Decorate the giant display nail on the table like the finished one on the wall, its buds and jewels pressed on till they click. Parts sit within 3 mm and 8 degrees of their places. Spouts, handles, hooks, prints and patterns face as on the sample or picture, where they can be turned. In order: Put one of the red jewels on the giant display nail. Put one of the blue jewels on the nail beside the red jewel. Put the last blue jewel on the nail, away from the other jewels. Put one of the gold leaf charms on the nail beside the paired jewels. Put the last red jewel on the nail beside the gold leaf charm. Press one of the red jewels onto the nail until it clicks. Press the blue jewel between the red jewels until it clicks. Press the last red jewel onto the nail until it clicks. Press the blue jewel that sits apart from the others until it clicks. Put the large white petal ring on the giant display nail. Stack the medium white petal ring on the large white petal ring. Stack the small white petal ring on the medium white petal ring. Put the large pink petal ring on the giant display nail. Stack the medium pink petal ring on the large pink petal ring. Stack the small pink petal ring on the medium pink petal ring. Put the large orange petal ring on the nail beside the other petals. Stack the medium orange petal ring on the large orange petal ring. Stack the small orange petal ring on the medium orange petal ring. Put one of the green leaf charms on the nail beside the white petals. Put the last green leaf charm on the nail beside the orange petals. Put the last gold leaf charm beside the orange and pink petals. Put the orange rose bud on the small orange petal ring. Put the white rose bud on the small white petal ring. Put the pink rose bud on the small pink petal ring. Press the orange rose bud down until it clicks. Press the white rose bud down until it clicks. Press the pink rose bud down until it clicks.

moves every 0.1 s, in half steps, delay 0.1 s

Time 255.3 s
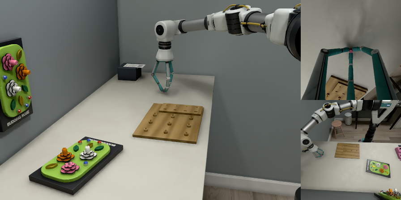C520 R518611593500600500597500475010t500488699i510506699m491505700e587523537

R458452389500470500500
R452464371500466500500
R448474362500464500500
R446482360498464500500
R447486358498462500500e476490497
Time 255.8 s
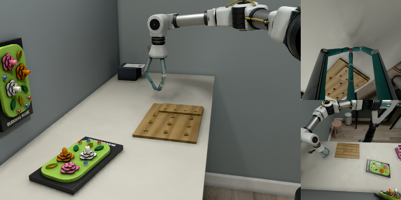C520 R509603571500600501600500496010t500488699i510506699m491505699e592520537

R446488360498462500500
R446488360500462500500
R448490360498462500500
R446488360498462500500
R446490360498462500500
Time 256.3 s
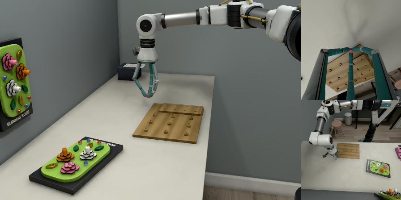C520 R497601543500600500597500523010t500488699i510506699m491505699e587517536

R446488360500462500500e438488483
R446490360500462500500
R446488360500462500500
R448490360498462500500
R448490360498462502500
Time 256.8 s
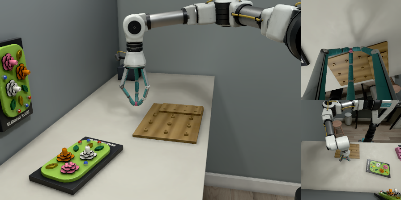C520 R484599512500600501586499550010t500488699i510506699m491505699e570515532

R448490360498462502500
R446488360498462502500e415494457
R446490360500462500500e407490447
R446488362500462500500
R448490362500462500500
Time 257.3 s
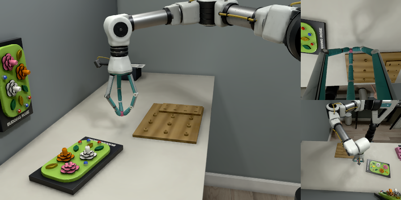C520 R474598487500600500572500570010t500488699i510506699m491505699e556514525

R448488362500462502500
R448490360500462502500
R446488360500462502500
R446488360500462502500i490496496m508495497
R446490360500462500500e418498405
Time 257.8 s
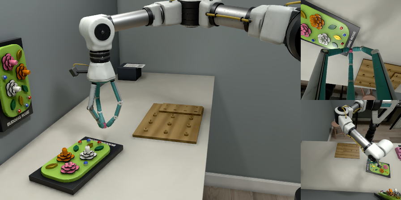C520 R463596459500600500550500586010t500488699i510506699m491505699e538513511

R446490360500462500500
R446492360500462502500
R448496362500464502500i492495497m510496497
R452502373500466502500
R458510389500470502500
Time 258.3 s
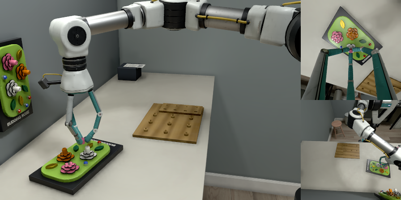C520 R450595429500600500524500597010t500489699i510506699m490505700e519513485

R469516418500478502500
R481520445500486502500
R492516472
hold
hold
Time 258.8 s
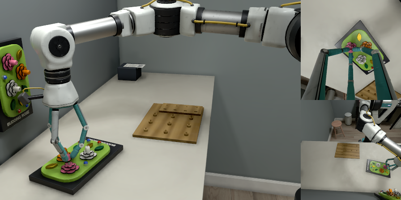C520 R445599418500600500513500599010t500489699i510506699m490505700e514516475

hold
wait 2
R502498500
Ri492494497m511496496
hold
hold
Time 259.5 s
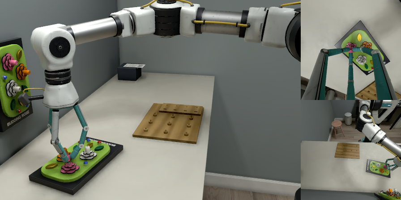C520 R445599418499600500513500599010t500489699i510506699m491506700e514516475

R500498498500498498500
hold
Ri491496497m509494496
R502498498500502500500
R502498498500506500500
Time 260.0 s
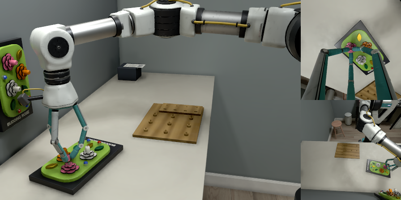C520 R445599418500600500513500599010t500488699i510506699m491506699e514517475

R502500498500512500500
R503500497502514500500
R503502497502514500500
R505502497
R504504499
